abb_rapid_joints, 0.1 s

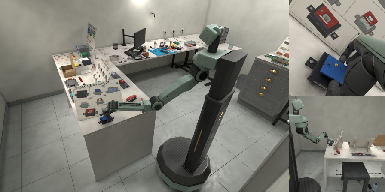R joints -60 47 54 -37 -87 70, 549 568 21, 4 1 -100, 97 -22 4, 29, tips 22 23 129, 22 90 131, 8 54 75, -14 51 68. Torso joints 503. Base. Camera -397 1086 1019, 56 -59 -58, -70 -71 4
MoveAbsJ [-59.7,46.9,53.9,-36.8,-86.8,70.2], vmax, fine, tool0;
g_MoveTo 29.2;
Set_thumb [22.4,23.5,128.9];
Set_index [21.9,89.8,130.6];
Set_middle [7.9,53.7,75.3];
Set_ring [-13.6,51.3,67.8];
Set_torso [503.2];
Set_base [0.0,0.0,0.0];

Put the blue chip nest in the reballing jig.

MoveAbsJ [-59.6,46.9,54.1,-36.8,-86.9,70.1], vmax, fine, tool0;
g_MoveTo 30.2;
Set_thumb [22.4,22.5,128.9];
Set_index [21.9,90.7,131.1];
Set_middle [7.9,53.4,76.0];
Set_ring [-13.5,50.5,68.3];
Set_base [-0.1,0.0,0.0];
